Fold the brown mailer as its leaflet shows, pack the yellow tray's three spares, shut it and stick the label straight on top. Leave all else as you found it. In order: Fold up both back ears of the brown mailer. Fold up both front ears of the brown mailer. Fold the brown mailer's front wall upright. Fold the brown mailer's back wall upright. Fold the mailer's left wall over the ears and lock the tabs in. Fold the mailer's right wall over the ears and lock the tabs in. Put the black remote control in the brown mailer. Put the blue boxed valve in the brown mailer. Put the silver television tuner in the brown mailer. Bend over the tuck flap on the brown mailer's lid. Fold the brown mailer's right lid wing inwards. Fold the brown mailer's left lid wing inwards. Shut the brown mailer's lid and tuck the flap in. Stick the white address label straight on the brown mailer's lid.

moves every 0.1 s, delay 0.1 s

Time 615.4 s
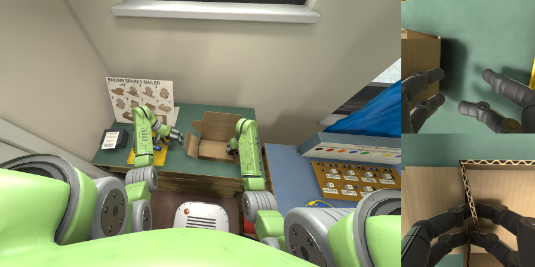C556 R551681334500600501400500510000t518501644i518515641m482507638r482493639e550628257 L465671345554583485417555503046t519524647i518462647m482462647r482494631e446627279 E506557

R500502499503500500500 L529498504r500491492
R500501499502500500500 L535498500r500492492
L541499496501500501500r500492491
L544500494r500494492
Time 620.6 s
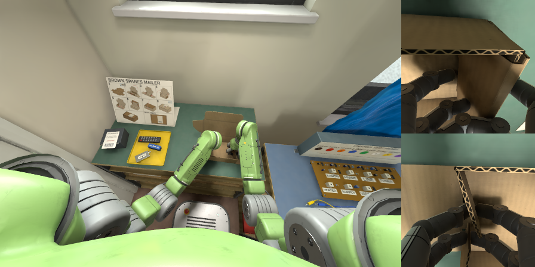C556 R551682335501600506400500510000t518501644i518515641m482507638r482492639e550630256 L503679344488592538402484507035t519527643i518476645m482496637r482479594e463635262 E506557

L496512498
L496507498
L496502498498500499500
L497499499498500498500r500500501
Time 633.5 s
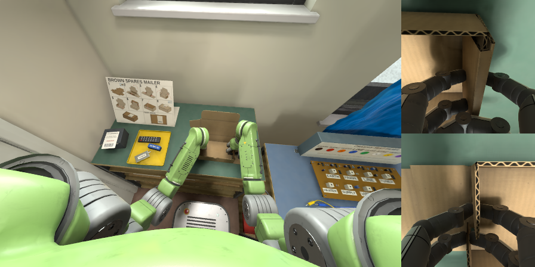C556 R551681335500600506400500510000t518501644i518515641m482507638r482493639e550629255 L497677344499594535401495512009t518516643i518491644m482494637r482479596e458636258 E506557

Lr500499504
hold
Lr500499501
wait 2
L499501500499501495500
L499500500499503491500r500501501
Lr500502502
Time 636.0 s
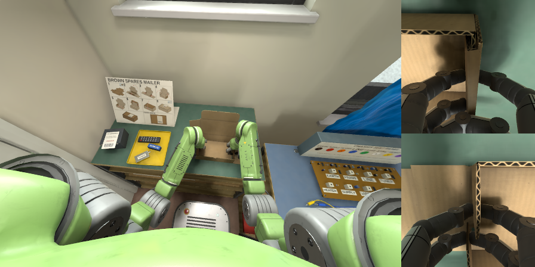C556 R551681335500600506400500510000t518501644i518515641m482507638r482493639e550629255 L496677344508594534401502515006t519514643i518491644m482493638r482478597e456636257 E506557

hold
L500502500
L502502499
L503502499
L502502499
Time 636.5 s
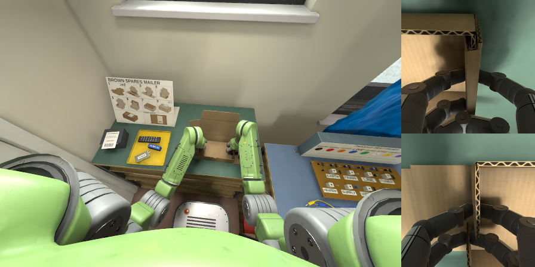C556 R551681335500600506400500510000t518501644i518515641m482507638r482493639e550629255 L496677344507594534401502515007t519513644i518491644m482493638r482478597e456636257 E506557

L499502499r500501500
L497502500
L497502500500498501500r500501501
L497503500500498503500r500502504
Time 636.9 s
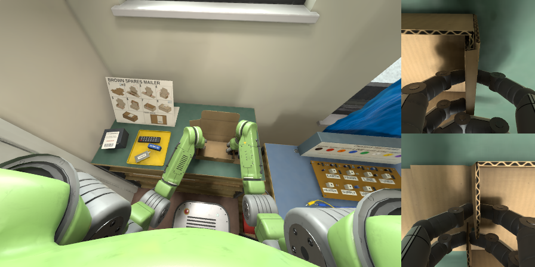C556 R551681335500600506400500510000t518501644i518515641m482507638r482493639e550629255 L496677344508594534401503515005t519512643i518491644m482493638r482478595e456636257 E506557

L499504500501497506500r500502506
L501506500501495509500r500503507
L501509500501495509500
R500504498 L501513500500496507500
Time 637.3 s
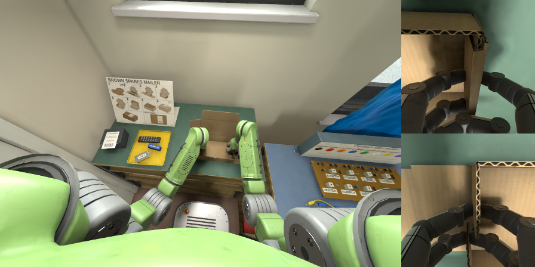C556 R551681335500600506400500510000t518501644i518515641m482507638r482493639e550630255 L496677345496593536401491511005t519512643i518491644m482493637r482478596e458636259 E506557

L501516500500497506500r500499501
L501519500499498505500r500498502
L500522500
L498523500
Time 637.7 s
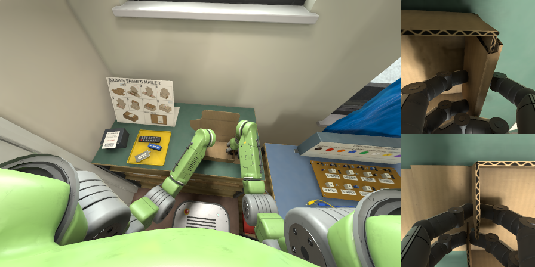C556 R551681336500600506401500510000t518501644i518515641m482507638r482493639e550630256 L497678345488592537402484508004t519514644i518494641m482495635r482477594e460636261 E506557

L498525500r500501506
L498527500r500503508
L497527499
hold
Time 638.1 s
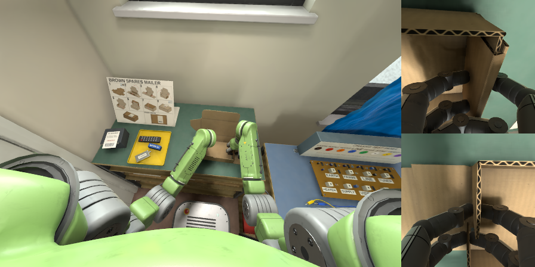C556 R551681336500600506401500510000t518501644i518515641m482507638r482493639e550630257 L497678346488592538402484508004t518515644i518495641m482496634r482476594e461636262 E506557

hold
L496519499r500503507
L496512498r500504509
R500505501501500499500 L497506499498499499500
R500506500503500499500 L497502499498499498500
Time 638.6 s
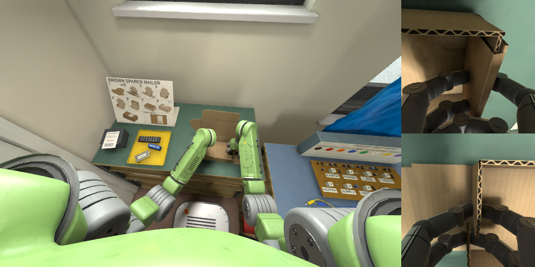C556 R551681335500600506401500510000t518501644i518515640m482507638r482493639e550630256 L497678346487592537402483508004t518515644i518495641m482496635r482477594e461635262 E506557

R500507500503500499500 L497501499r500504510
R500507500503500499500
hold
hold
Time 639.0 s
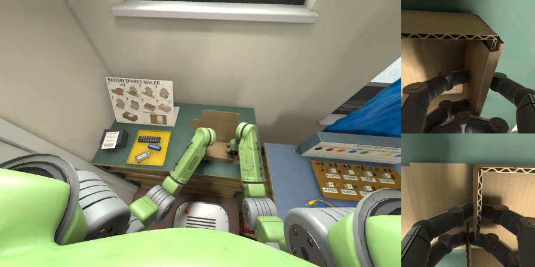C556 R551682335501599511401500510000t519501644i518515640m482507638r482493638e550631252 L496677345488593536402484509005t518515645i518494642m482496636r482476597e460635261 E506557

R500507500 L498505499
R500508500 L497509499
L498513499r500503500
L498516499499498500500r500504500
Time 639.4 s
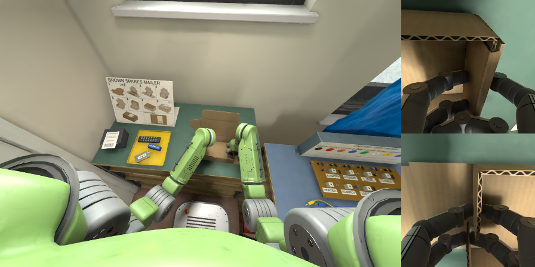C556 R551682335502599511401500510000t519502644i518515640m482507638r482493638e550631252 L497677345488592536402484509004t518515645i518495642m482496636r482476597e460635261 E506557

L498519499r500505501
L498522499r500505505
L498523499r500504509
L497524499r500504509
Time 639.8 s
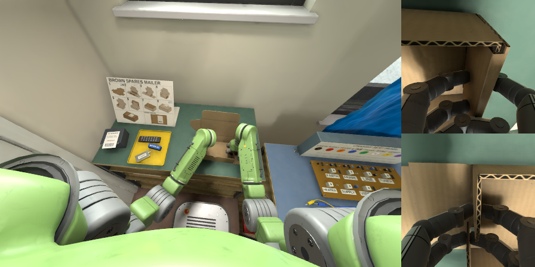C556 R551682336502599512401501510000t518501644i518515640m482507638r482493638e550631253 L497678346487592538402483508004t518515644i518496641m482496635r482479592e461636262 E506557

hold
L497523498
hold
hold
R500504501 L496511498497499498500
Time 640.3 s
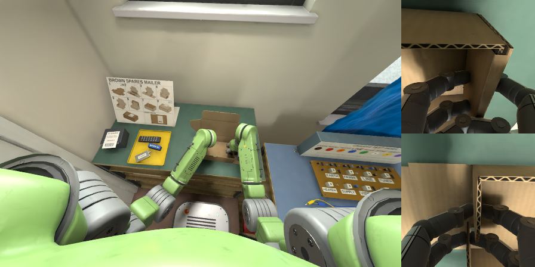C556 R551682336502599512401501510000t518502644i518515640m482507638r482493638e550631253 L497679346487592538402483508003t518516644i518496641m482497634r482480591e461636262 E506557

R499502501 L495500498497500496500
R495501501 L491499499498500495500
R490501501 L487499500499500495500r500499503
R482501501 L479499501500501494500i500510495r500498503
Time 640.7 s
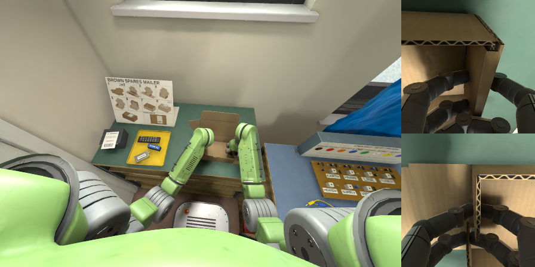C556 R550682334502599511401500510000t518501644i518515640m482507638r482493638e549631251 L496678344490593535401486509004t518515645i518495642m482496635r482479594e459636260 E506557

R475502501 L473499502500501492500t500483492m500511494
R472502501 L471499502499501492500i500511494m500511493r500499504
R473502502 L473499503499502492500r500501506
R479502502 L479499503499501493500m500512493r500503509
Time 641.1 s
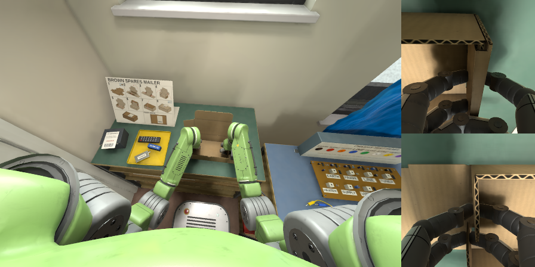C556 R542682335502599511401501510000t518501644i518515641m482507638r482493639e548631253 L488678345499594535401495512004t518514645i518494642m482495636r482477594e455636255 E506557

R486502501 L485499502500500495500
R493502499 L492499500r500504503
Lr500505503
Lr500505502
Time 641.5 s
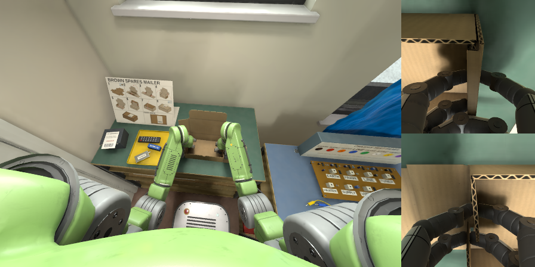C556 R534682337502599511401501510000t518501644i518515641m482507638r482493639e546631255 L480677346508594534401503515004t518514645i518494642m482494636r482476596e453637253 E506557

Lr500505504
Lt500501499i500492501m500491504r500504507
Lt500511499i500494499m500492502r500504509
Lt500510499i500493500m500488505r500503508
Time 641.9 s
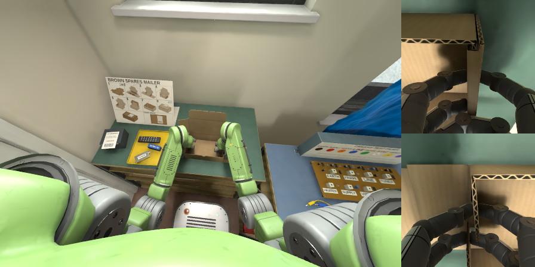C556 R534682336502599511401501510000t518501644i518515641m482507638r482493639e547631254 L480677346507594534401502515006t518515645i518493643m482494637r482479595e453637253 E506557

Lt500510499i500491502m500488504r500502506
L499502500499500500500t500506498i500489503m500488504r500500504
Lt500502499i500489503m500488503r500498503
Lt500499499i500490501m500489501r500497500
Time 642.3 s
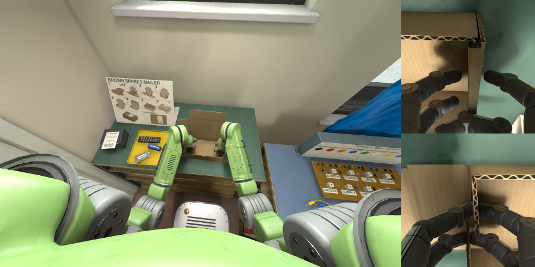C556 R534682337502599511401501510000t518501644i518515641m482507638r482493639e547631255 L480677346508594534401503514028t518527643i518483644m482479642r482480599e453637253 E506557

Li500490501m500491501r500497499
Li500491500r500498497
Lt500499500m500497500r500500497
Li500497500r500503498
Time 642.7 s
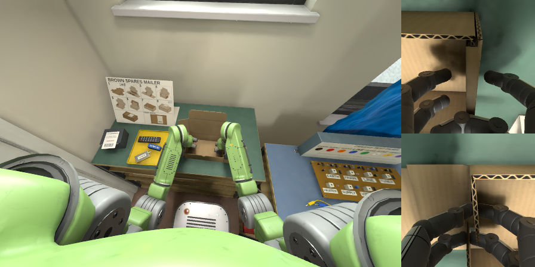C556 R534682336502599511401501510000t518501644i518515641m482507638r482493639e547631255 L480677346508594534401503514039t518526642i518471645m482468644r482476597e453637253 E506557

Lr500505500
Lt500499499r500505502
Lr500505505
Lr500503508
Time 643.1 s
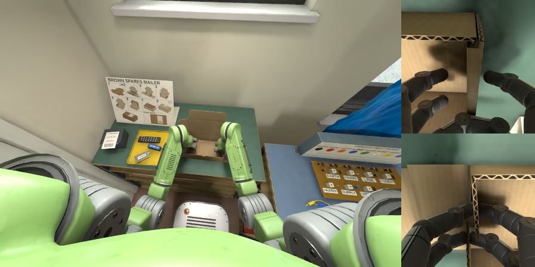C556 R534682336502599511401501510000t518501644i518515641m482507638r482493639e547631254 L480677346508594534401503514041t518525642i518468645m482467644r482479594e453637253 E506557

L501499499r500502506
L503497499r500500505
L503489499497500501500r500498503
L502477498493499503500r500496499
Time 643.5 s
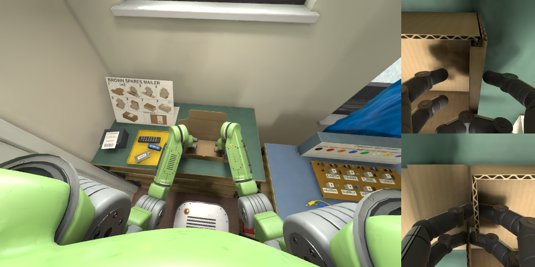C556 R534682337502599511401501510000t518501644i518515641m482507638r482493639e547631255 L481677346507594534401503514041t518524641i518468645m482467644r482481599e453637254 E506557

L501469498489499504500t500498498m500500501r500497497
L502468499486500504500t500497498i500500501m500500502r500499497
L502474500488500502500t500497498
L501487500t500498498i500500501m500501502
